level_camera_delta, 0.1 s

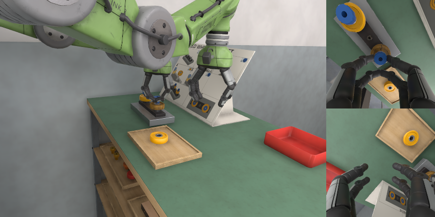R 145 184 624, 0 100 0, -90 0 44, 55, tips 18 -36 147, 18 35 147, -18 35 147, -18 -35 147. L -12 233 758, -1 100 0, 98 1 -20, 21, tips 18 18 145, 18 -19 146, -18 -5 140, -18 5 140. Base. Camera 323, 2 33 94, 100 -5 0

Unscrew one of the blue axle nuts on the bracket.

R500500500500500500501t500500500i500500500m500500500r500500500 L509499501501439500485t500475488i500537480m500519490r500481490 B500500500
